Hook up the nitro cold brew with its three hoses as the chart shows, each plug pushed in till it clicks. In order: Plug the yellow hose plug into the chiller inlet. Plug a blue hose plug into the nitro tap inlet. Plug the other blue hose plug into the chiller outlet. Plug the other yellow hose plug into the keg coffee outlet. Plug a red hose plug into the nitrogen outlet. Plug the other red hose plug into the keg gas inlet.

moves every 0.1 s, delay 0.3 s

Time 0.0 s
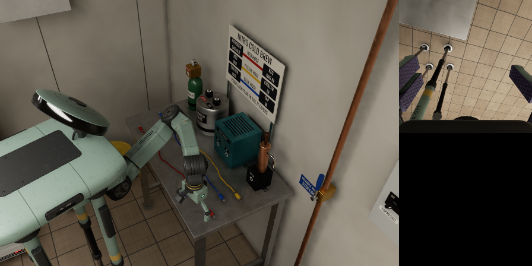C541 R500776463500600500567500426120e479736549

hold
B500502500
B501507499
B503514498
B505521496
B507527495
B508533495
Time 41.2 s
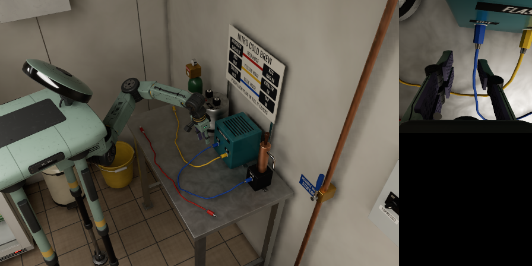C541 R509792583518598512557500418036e422749621

R466504550499478501500e460503504
R469505552500478501500e464503502
R473505553500478501500e470503501
R475506554500478501500e474503500
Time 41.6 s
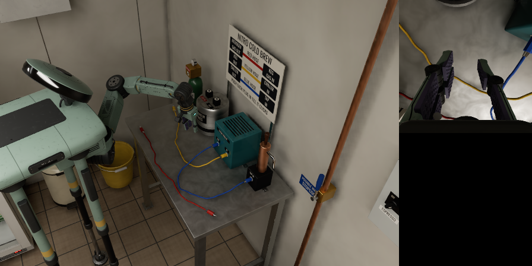C541 R493790600513598515580499440036e403748624

R478506555500478501500e479504500
R481507555500479500500e486505500
R484508558500478500500e491503500
R486508558500478500500e497502500
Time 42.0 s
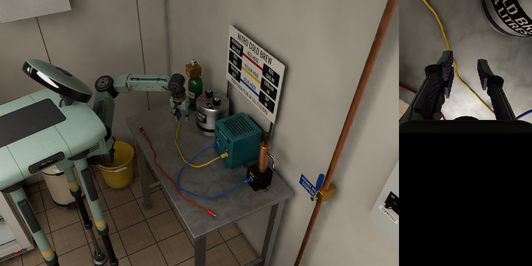C541 R482792622507598517594499467036e390750625

R487507558500478501500e503503501
R488509556500479501500e508504502
R490515550501480500500e508507503
R492521542501482500500e508510503
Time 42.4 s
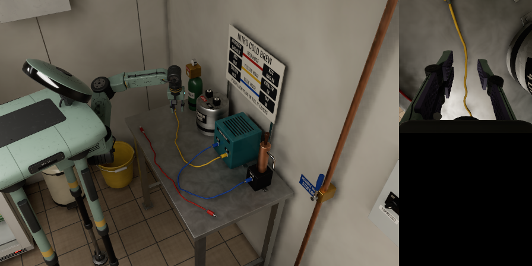C541 R475795645501598517600499497036e386752625

R495526527501486500500e506512503
R498527512501490500500e503512503
R501518503501495500500
hold
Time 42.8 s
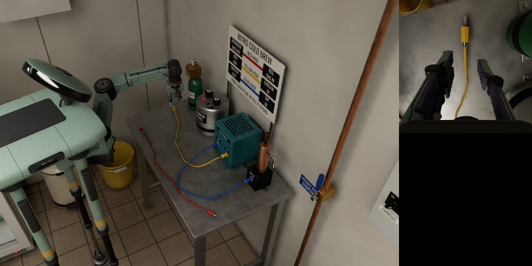C541 R470801666496599516597500526036e389755626

hold
hold
hold
R498509504500505500500
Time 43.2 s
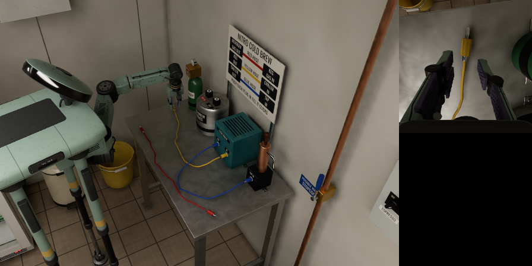C541 R470809669494599516594500535036e390758627

R497517508500509500500
R497522507500508500500
R498518503500505500500
R499514500
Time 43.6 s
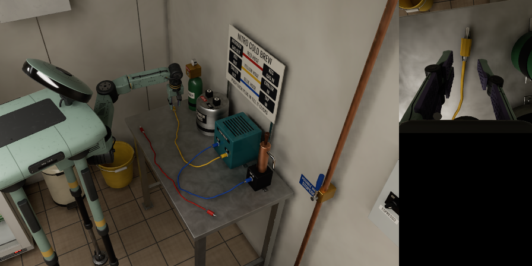C541 R469809670494598517595500533036e389759627

R500510500
hold
hold
R500500500
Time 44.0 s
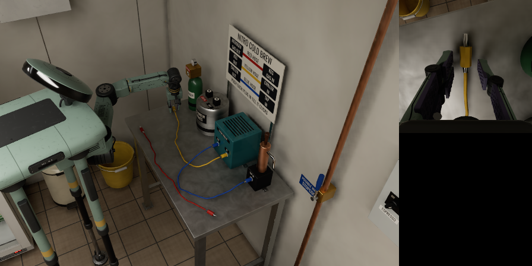C541 R469817671496598517597500524036e388764627

hold
R500500500500500500472
hold
hold
hold
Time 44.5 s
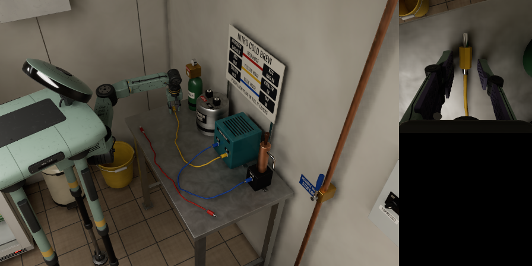C541 R469818671495598517597500524036e388764628

hold
hold
hold
hold
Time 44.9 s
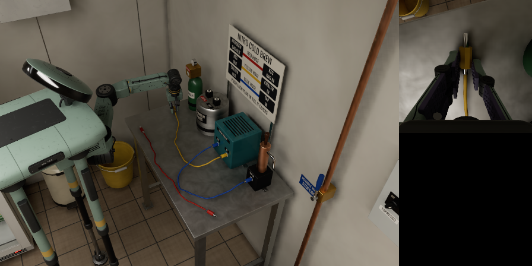C541 R469818671495598517597500524017e388764628

hold
hold
R500484499498499497500e498492499
R500467496495496494500e496487498
R501454488491492490500e491487497
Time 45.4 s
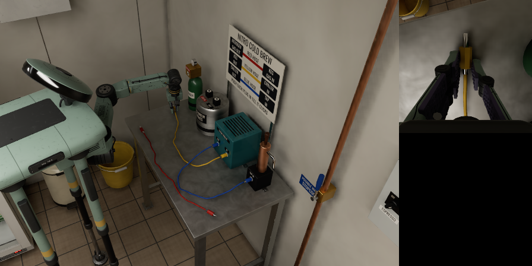C541 R469818671496598517597500524016e388764628

R502451479486489485500e485492497
R502455470484487483500e480497497
R502459464483487482500e476505497
R504462458482487482500e474507496
